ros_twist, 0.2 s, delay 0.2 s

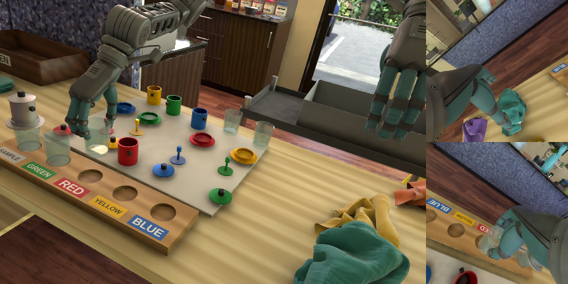R 648 -289 139, -1 0 -100, 100 -9 -1, 49, tips 15 14 124, 24 77 125, 6 77 125, -10 43 56. L 596 206 324, 0 0 -100, -100 0 0, 96, tips 15 12 123, 21 -106 124, 4 -106 125, -13 -107 122. Camera 1085 153 471, -81 -32 -49, -44 88 15

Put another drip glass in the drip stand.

right_twist: {linear: {x: 0.016, y: -0.001, z: -0.061}, angular: {x: -0.01, y: -0.01, z: 0.00}}
right_gripper: {position: 0.034}
right_thumb: {thumb_x: 0.000, thumb_y: 0.000, thumb_z: 0.000}
right_index: {index_x: 0.000, index_y: 0.000, index_z: 0.000}
right_middle: {middle_x: 0.000, middle_y: 0.000, middle_z: 0.000}
right_ring: {ring_x: 0.000, ring_y: 0.000, ring_z: 0.000}
left_twist: {linear: {x: 0.000, y: 0.000, z: 0.000}, angular: {x: 0.00, y: 0.00, z: 0.00}}
left_gripper: {position: 0.096}
left_thumb: {thumb_x: 0.000, thumb_y: 0.000, thumb_z: 0.000}
left_index: {index_x: 0.000, index_y: 0.000, index_z: 0.000}
left_middle: {middle_x: 0.000, middle_y: 0.000, middle_z: 0.000}
left_ring: {ring_x: 0.000, ring_y: 0.000, ring_z: 0.000}
